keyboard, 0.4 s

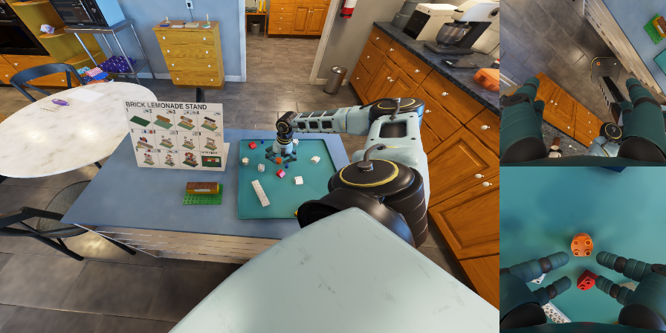R 140 610 500, 0 100 0, 99 0 -10, 29, tips 19 -23 109, 19 23 109, -19 23 110, -19 -23 109. L -465 82 -81, 0 100 0, 75 0 66, 112, tips 19 66 131, 19 -66 131, -19 -66 131, -19 66 131. Base. Head -41 52. Camera 646, 0 79 61, 100 0 0

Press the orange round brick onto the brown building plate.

R> f18 x1
